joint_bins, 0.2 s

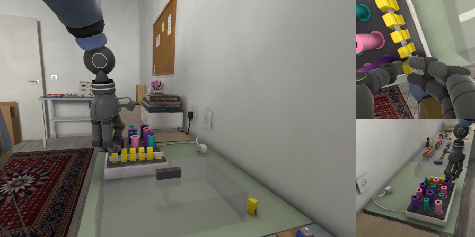R joints 131 45 -119 138 -62 14 -62, 547 -162 93, 9 14 -99, -43 -89 -16, 6, tips 0 -32 176, 15 -3 167, -15 -4 167. Torso joints 502. Base. Camera 556 -750 301, 32 93 -18, 95 -32 4

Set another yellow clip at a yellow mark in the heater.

126 128 127 128 128 125 128 0 128 128 128 128 128 128 128 128 128 128 128 128 128
